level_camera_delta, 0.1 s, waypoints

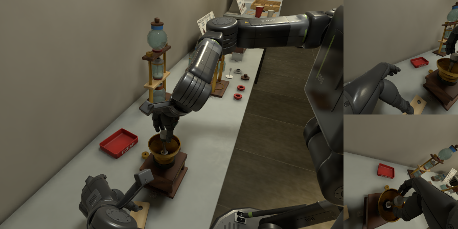R -13 441 518, 0 100 0, -47 0 88, 40, tips 15 19 125, 23 74 125, 6 74 125, -10 40 65, -22 40 58. L -124 487 338, 20 83 53, 80 17 -57, 96, tips 15 12 123, 21 -106 124, 4 -106 125, -13 -107 122, -28 -104 102. Base. Camera 650, 1 58 81, 100 -2 0

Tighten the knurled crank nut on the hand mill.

R501499500500443499499t500499500i500499500m500500500r500500501l500499501 L500500501500500500500 B500500500
